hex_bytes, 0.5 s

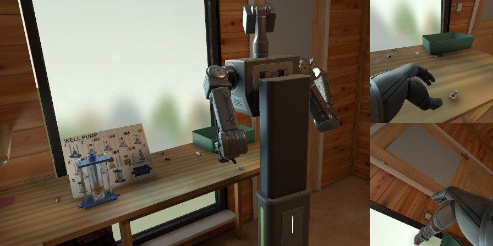R 609 185 1727, -87 -12 48, 46 16 87, 81, tips 13 -10 103, 18 89 104, 3 90 105, -11 90 102, -24 88 86. L 197 592 1378, 52 80 30, 50 0 -86, 38, tips 13 -14 104, 20 -65 106, 5 -65 105, -9 -34 55, -18 -33 49. Base. Camera 656, -2 26 97, 100 8 0

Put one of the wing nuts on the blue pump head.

8008008008008008000008008008008008008008008008008008008008008008008378468977CF7FE83C85A800800800800800800800800800800800800800800800800800800
